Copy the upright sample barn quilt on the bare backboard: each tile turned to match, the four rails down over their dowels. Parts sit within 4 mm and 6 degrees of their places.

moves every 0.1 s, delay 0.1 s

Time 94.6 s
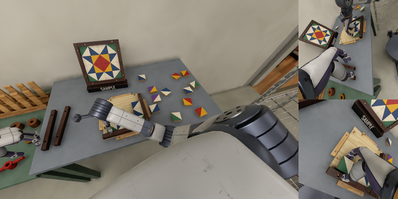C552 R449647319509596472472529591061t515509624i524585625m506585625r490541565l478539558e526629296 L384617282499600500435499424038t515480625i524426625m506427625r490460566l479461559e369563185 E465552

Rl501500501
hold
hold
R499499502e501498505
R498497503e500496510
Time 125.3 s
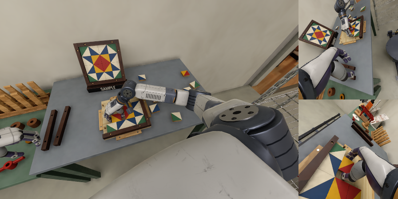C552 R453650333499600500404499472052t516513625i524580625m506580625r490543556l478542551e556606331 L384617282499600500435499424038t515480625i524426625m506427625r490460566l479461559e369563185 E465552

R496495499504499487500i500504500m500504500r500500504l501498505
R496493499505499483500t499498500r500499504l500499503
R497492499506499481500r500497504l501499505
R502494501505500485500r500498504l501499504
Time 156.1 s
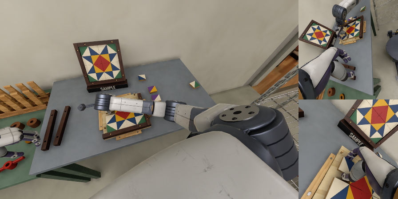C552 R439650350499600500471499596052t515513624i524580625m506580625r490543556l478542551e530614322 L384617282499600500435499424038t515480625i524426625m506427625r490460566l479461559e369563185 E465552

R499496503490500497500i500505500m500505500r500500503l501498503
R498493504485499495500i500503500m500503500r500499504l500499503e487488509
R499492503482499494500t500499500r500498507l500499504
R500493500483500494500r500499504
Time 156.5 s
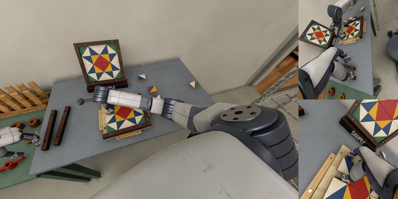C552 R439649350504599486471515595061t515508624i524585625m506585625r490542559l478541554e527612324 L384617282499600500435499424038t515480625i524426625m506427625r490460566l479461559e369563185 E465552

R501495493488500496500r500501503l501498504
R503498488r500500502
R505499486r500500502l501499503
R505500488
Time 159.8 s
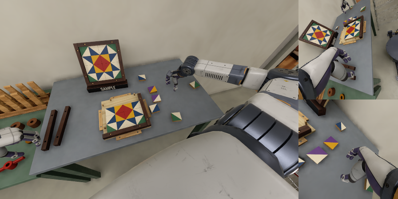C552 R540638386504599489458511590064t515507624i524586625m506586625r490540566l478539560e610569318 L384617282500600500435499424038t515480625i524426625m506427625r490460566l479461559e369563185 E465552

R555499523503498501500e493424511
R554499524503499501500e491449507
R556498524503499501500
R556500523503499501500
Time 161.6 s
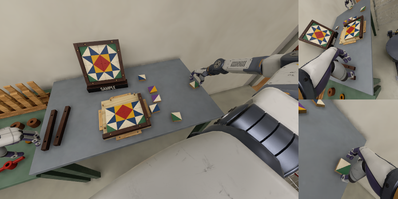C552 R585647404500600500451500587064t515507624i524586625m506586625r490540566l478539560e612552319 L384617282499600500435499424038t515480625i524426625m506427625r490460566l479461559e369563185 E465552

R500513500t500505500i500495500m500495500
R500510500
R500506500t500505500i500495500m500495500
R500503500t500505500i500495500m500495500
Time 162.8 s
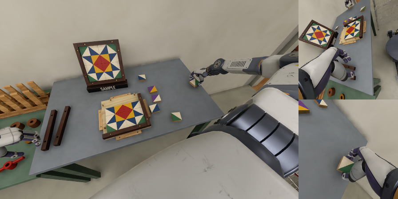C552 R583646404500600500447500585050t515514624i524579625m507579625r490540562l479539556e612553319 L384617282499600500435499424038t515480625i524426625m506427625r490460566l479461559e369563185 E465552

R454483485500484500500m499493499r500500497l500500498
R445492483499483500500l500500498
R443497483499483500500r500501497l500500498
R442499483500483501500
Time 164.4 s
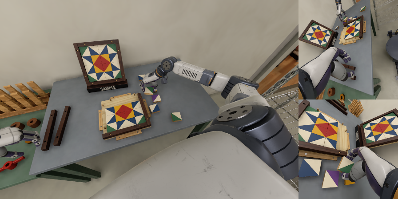C552 R497640377500600500401500511049t515514624i523578625m506578625r489543556l478542551e590587329 L384617282499600499435499424038t515480625i524426625m506427625r490460566l479461559e369563185 E465552

R446500483500483500500
R452501485500483501500
R460503487500484501500
R470506490500484500500
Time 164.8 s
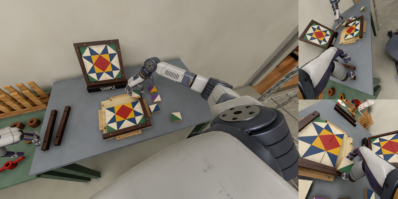C552 R477640371500600500401500488049t515514624i523578625m506578625r489543556l478542551e573594335 L384617282499600499435499424038t515480625i524426625m506427625r490460566l479461559e369563185 E465552

R479507493500485500500
R489506496500489500500
hold
hold
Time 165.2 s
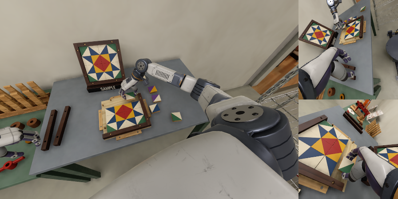C552 R470643368500600500405500470049t515514624i523578625m506578625r489543556l478542551e562597337 L384617282499600499435499424038t515480625i524426625m506427625r490460566l479461559e369563185 E465552

hold
R500505500
R500510500499501501500
R500514499
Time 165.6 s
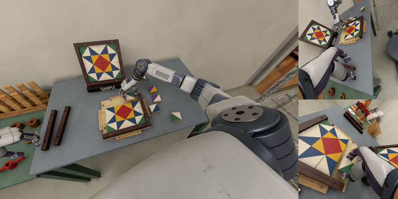C552 R470644368500600500405500470049t515514624i523578625m506578625r489543556l478542551e561597337 L384617282499600500435499424038t515480625i524426625m506427625r490460566l479461559e369563185 E465552

R500515500
R500513499
R501509498
R501505498
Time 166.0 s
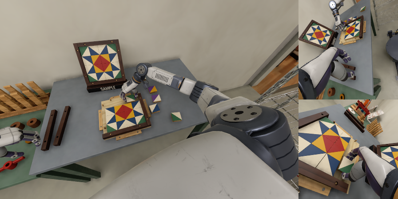C552 R470649368499600499404499471049t515514624i523578625m506578625r489543556l478542551e561599336 L384617282499600500435499424038t515480625i524426625m506427625r490460566l479461559e369563185 E465552

R501504497t501511499i500495500m500495499
R502502498t500504500i500498500m500498500
R502501499500500499500t500499500i500501500m500501500
R502500500500500498500t500497500i500503500m500503500
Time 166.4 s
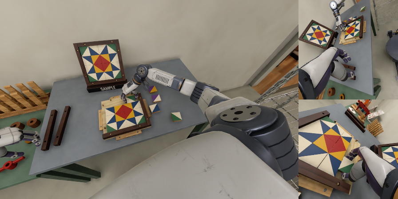C552 R470650367499600499404499471051t514513625i524579625m506579626r489543556l478542551e562600335 L384617282499600500435499424038t515480625i524426625m506427625r490460566l479461559e369563185 E465552

R500499500501500495500t500495500i500505500m500505500
R498496500503500490500t500495500i500505500m500505500r500498504l501498503
R496494499506500485500t500497500i500503500r500499503l500499503
R496492500507500482500t501500500m500501500r500498506l501498505
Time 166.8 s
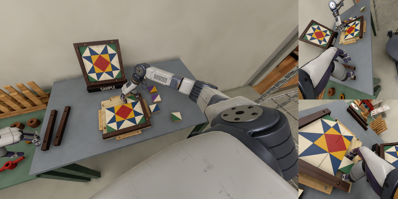C552 R471649367508600502405509471061t514508625i524584625m506584626r490542558l478541553e560598336 L384617282499600499435499424038t515480625i524426625m506427625r490460566l479461559e369563185 E465552

R499493500506500482500r500499504
R506495503504500488500r500500504e491489508
R512498504r500500502l500500502
R515499505r500500502
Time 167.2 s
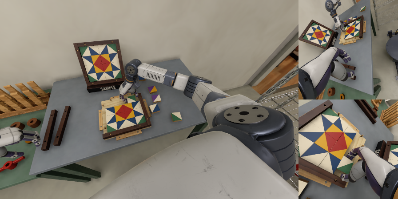C552 R472647368528596509408529472061t515509625i524585625m506585626r490541563l479539557e554594340 L384617282500600500435499424038t515480625i524426625m506427625r490460566l479461559e369563185 E465552

R513500504r500500502l500500502
R507500502r500500502
R502500501l501500501
R500500500r500499501
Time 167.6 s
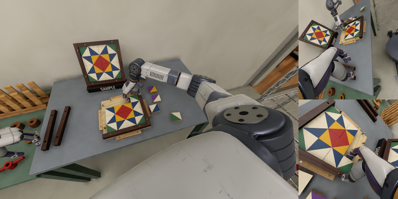C552 R476647369528596509408529472061t515509625i524585625m506585626r490541565l478539559e557593340 L384617282499600500435499424038t515480625i524426625m506427625r490460566l479461559e369563185 E465552

hold
hold
R498499499
R496496499
R496488499
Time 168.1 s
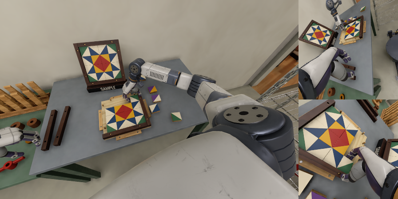C552 R476647369528596509408529472061t515509625i524585625m506585626r490540566l479539559e557593340 L384617282499600500435499424038t515480625i524426625m506427625r490460566l479461559e369563185 E465552

R499481499500501500500
R504479497501506501500
R510482495502513503500
R516488493503518505500
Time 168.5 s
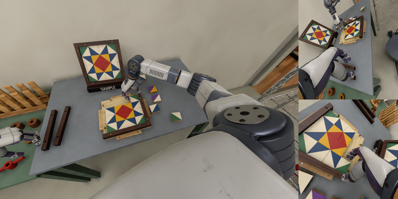C552 R476641368528596508408529475061t515509625i524585625m506585626r490540566l479539559e558592341 L384617282500600500435499424038t515480625i524426625m506427625r490460566l479461559e369563185 E465552

R520492491504520506500
R522496489504520505500
R524497488503520505500
R524499487503520505500
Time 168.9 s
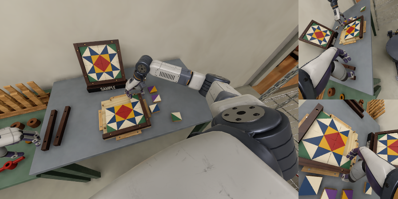C552 R482637365523597507403523501061t515509625i524585625m506585626r490540566l479539559e571591337 L384617282500600500435499424038t515480625i524426625m506427625r490460566l479461559e369563185 E465552

R524500488503520505500
R524501488503520505500
R525500488502520505500
R525500487502520505500
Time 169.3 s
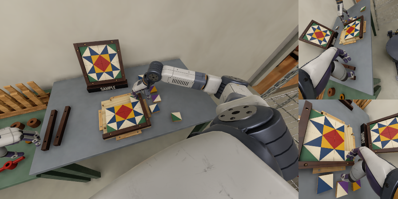C552 R492637360518598506405515528061t515509625i524585625m506585626r490540566l479539559e586588332 L384617282500600500435499424038t515480625i524426625m506427625r490460566l479461559e369563185 E465552

R523500488501520505500
R521503489501521504500
R519506491501521504500
R517509492501521504500
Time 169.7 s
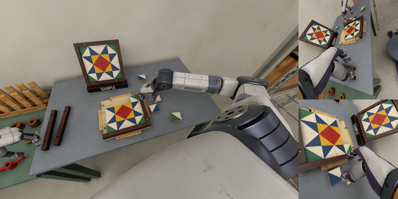C552 R501637355512599504416508553061t515509625i524585625m506585626r490540566l479539559e597583326 L384617282500600500435499424038t515480625i524426625m506427625r490460566l479461559e369563185 E465552

R514511493501520504500
R511513495500521504500
R508513496500521504500e502508493
R505512497500521504500
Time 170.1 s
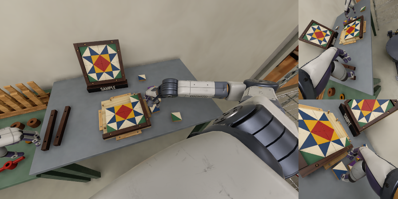C552 R506641353507600502433503575061t515509625i524585625m506585626r490540566l479539559e601583321 L384617282500600500435499424038t515480625i524426625m506427625r490460566l479461559e369563185 E465552

R504511498500521504500
R503510499500521504500
R502508500500519503500
R501505500499512502500
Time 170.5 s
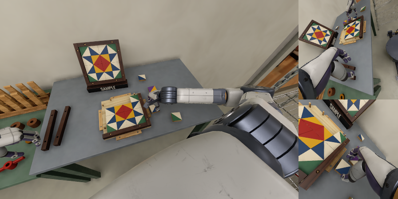C552 R508646352502600500457500590061t515509625i524585625m506585626r490540566l479539559e601589319 L384617282500600500435499424038t515480625i524426625m506427625r490460566l479461559e369563185 E465552

hold
R500501500500501500500
R500500500
hold
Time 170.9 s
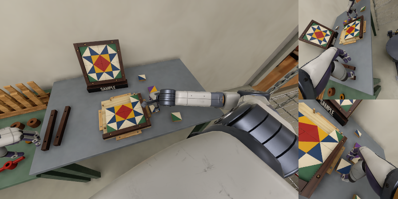C552 R508647352500600500467500594061t515509625i524585625m506585626r490540566l479539559e599592317 L384617282499600500435499424038t515480625i524426625m506427625r490460566l479461559e369563185 E465552

R500503500
R499508500
R499513500
R500514500
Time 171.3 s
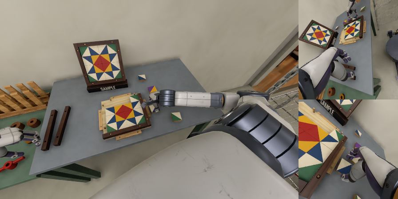C552 R508648352500600500467500594061t515509625i524585625m506585626r490540566l479539559e599593317 L384617282499600500435499424038t515480625i524426625m506427625r490460566l479461559e369563185 E465552

R500512500t500504500i500495500m500495500
R500509499
R500505500t500504500i500495500m500495500
Rt500504500i500495500m500495500
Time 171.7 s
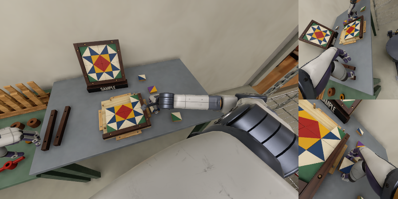C552 R508653352500600500467500594055t515511625i524581625m506581626r490540566l479539559e598595316 L384617282499600500435499424038t515480625i524426625m506427625r490460566l479461559e369563185 E465552

Rt500499500i500495500m500495500
Rt500502500i500499500m500499500
R500497500t500508499i500498499m500498499r500500498l500500499
R500490500t501514498i500497499m500496498r500500497l500500497
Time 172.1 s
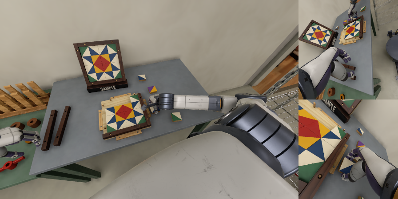C552 R508653352500600500467500594052t515511625i524578626m506578626r490540566l479539559e598595316 L384617282499600500435499424038t515480625i524426625m506427625r490460566l479461559e369563185 E465552

R497481501t501514498i499495499m500495498r500500497l501500497
R493473503500501500500t501513499i499492500m500492499r500500497
R482471507m500492499r500500497l501501498
R469476512500501500500t500513499l500500498
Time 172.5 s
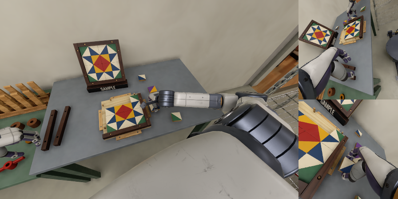C552 R507647352500600500468500595050t516514624i524579625m506579625r490540563l479539556e598594317 L384617282499600500435499424038t515480625i524426625m506427625r490460566l479461559e369563185 E465552

R457484516r500500497l500500498
R451492518i500494499l500500498e447527517
R449497519500501499500r500501497l500501498e444522517
R449500519
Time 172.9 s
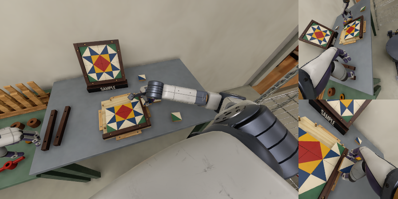C552 R492640358500600500468500595049t515513624i524577626m506578625r490540559l479540554e583602323 L384617282499600499435499424038t515480625i524426625m506427625r490460566l479461559e369563185 E465552

R451500519
R453500517t501514498r500501498l500501499
R458501516501501501500
R463502514
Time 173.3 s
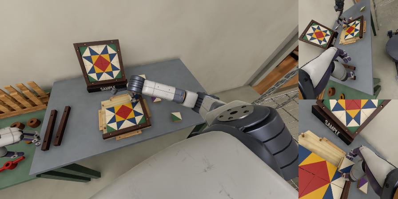C552 R473640365501600499469501595049t515513624i524577625m506578625r490541557l478541552e561608328 L384617282499600499435499424038t515480625i524426625m506427625r490460566l479461559e369563185 E465552

R471505511r500502499l500501499
R479507508500501500500
R488507504
R495504502
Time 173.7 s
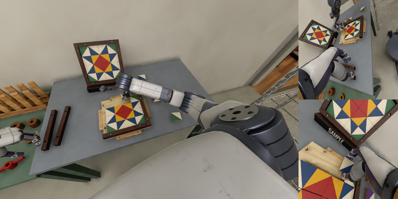C552 R461642370500600500470500596049t515513624i524578625m506578625r490543556l478542551e549609329 L384617282499600499435499424038t515480625i524426625m506427625r490460566l479461559e369563185 E465552

hold
hold
hold
R500505501501500501500
R500511502
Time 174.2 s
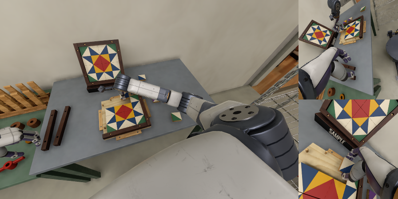C552 R459643370500600500471500596049t515513624i524578625m506578625r490543556l478542551e547609329 L384617282499600500435499424038t515480625i524426625m506427625r490460566l479461559e369563185 E465552

R501515502
R500515501
R501513500
R501509500
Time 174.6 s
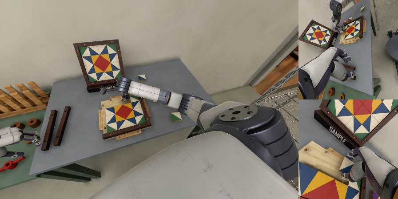C552 R459647371500600500471500596049t515513624i524578625m506578625r490543555l478542551e548611328 L384617282499600500435499424038t515480625i524426625m506427625r490460566l479461559e369563185 E465552

R502505501
R502503501t501511499i499495499m500495499e503498502
R502502500t500504500i500498500m500498500
R502501499t500499500i500501500m500501500
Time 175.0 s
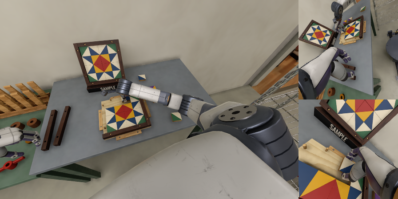C552 R460650371500600500471499596050t515513624i524578625m506578625r490543556l478542551e548611327 L384617282499600500435499424038t515480625i524426625m506427625r490460566l479461559e369563185 E465552

R501500499498501499500t500497500i500503500m500503500
R501499500496501498500t500495500i500505500m500505500
R500496502490500497500t500495500i500506500m500506500r500498504l501498503
R500494504485499496500t500498500i500504500l501497504
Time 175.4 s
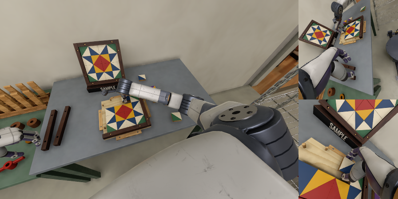C552 R461650371501600498472502596056t515510624i524581625m507581626r490543556l478542551e548611328 L384617282499600500435499424038t515480625i524426625m506427625r490460566l479461559e369563185 E465552

R501493503482499495500m500502500r500498507l500499504
R502493501483499495500r500500504l500499502
R503495494488500496500r500500502l500500502
R504497488t500501500r500500502
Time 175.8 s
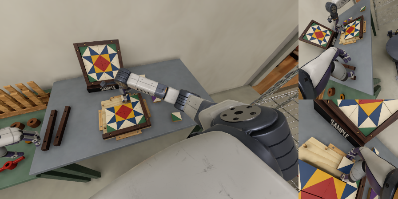C552 R461648371507597477471524593062t515508624i524585625m507585626r490541562l478540555e543607331 L384617282499600499435499424038t515480625i524426625m506427625r490460566l479461559e369563185 E465552

R504499485l500500502
R504500487r500500502
R503500492r500500502l501500502
hold
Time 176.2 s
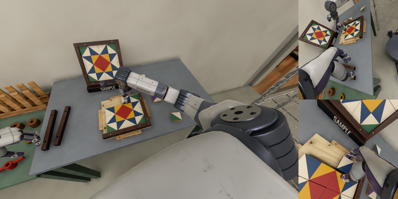C552 R463647366508596473472529592062t515509624i524585625m507585626r490541564l478539557e544608331 L384617282499600500435499424038t515480625i524426625m506427625r490460566l479461559e369563185 E465552

R500500500r500499501l500500502
Rl500500501
hold
R499499501
R498498503
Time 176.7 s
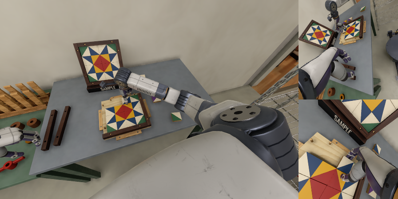C552 R463647365508596472472529592062t515509624i524585625m507585626r490540566l479539559e544608330 L384617282499600500435499424038t515480625i524426625m506427625r490460566l479461559e369563185 E465552

R498493504499499500500
R498484503
R501479500500496501500t500499500i500501500m500501500
R506480497501491503500
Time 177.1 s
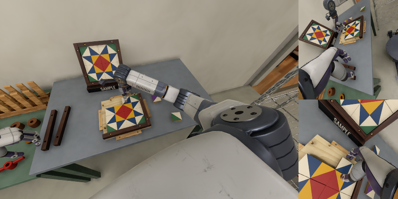C552 R462643366509596472471530591062t515509624i524585625m507585626r490540566l479539559e543607331 L384617282499600500435499424038t515480625i524426625m506427625r490460566l479461559e369563185 E465552

R512485495500485505500
R517490494500481506500
R521495493500480506500e537494500
R523497492500480506500
